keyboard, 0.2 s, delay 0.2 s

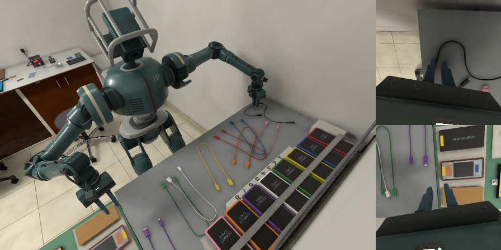R -344 639 307, 25 94 -23, -69 0 -72, 28. L 359 746 988, 10 99 5, 44 0 -90, 15. Base. Camera 766, -7 66 74, 99 10 0

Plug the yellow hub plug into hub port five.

L> a12 r24 s16 e11 l1 z9
